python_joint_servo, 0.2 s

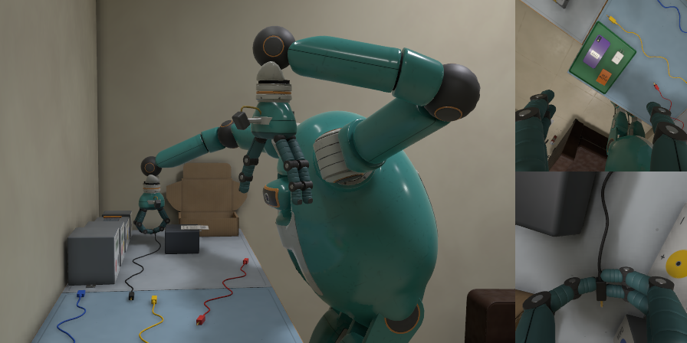R joints 80 88 -87 64 110 -65 -29, 480 -600 793, 0 -1 -100, 94 33 0, 5, tips 0 -13 129, 12 8 129, -12 11 131. L joints 97 135 -59 120 -59 100 -46, 265 471 1092, 0 0 -100, 50 -87 0, 126, tips 0 75 145, 12 -74 147, -12 -74 147. Torso joints 427. Base. Camera 450 1436 1224, -16 -98 -10, -99 16 1
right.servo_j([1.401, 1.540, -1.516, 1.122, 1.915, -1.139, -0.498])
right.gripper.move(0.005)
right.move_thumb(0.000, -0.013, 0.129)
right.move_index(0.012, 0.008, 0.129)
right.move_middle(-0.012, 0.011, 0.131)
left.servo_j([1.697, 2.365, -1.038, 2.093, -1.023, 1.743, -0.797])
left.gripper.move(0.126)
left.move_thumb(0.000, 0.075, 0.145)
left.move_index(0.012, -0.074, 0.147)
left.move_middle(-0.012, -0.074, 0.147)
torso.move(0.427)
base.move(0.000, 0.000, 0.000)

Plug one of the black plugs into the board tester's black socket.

right.servo_j([1.429, 1.567, -1.509, 1.201, 1.893, -1.156, -0.715])
right.gripper.move(0.000)
right.move_thumb(0.000, 0.010, 0.112)
right.move_index(0.012, -0.010, 0.118)
right.move_middle(-0.012, -0.011, 0.116)
left.servo_j([1.698, 2.366, -1.036, 2.092, -1.021, 1.746, -0.797])
